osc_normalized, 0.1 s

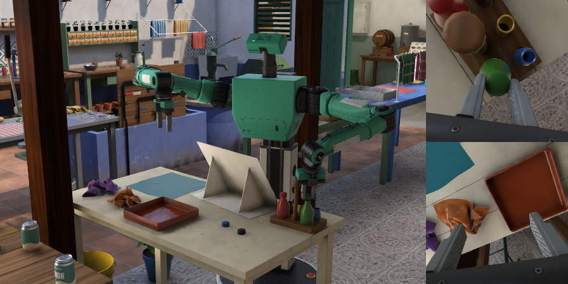R 544 -315 377, -1 0 -100, 56 83 0, 79. L 534 340 148, -26 -14 -95, -50 86 1, 28. Base. Camera 2605 886 887, -88 -41 -24, -42 91 -1

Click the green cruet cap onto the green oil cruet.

[0.000, 0.000, 0.000, 0.000, 0.000, 0.000, -0.43, 0.001, 0.000, -0.005, 0.000, 0.000, 0.000, 1.00, 0.000, 0.000, 0.000]
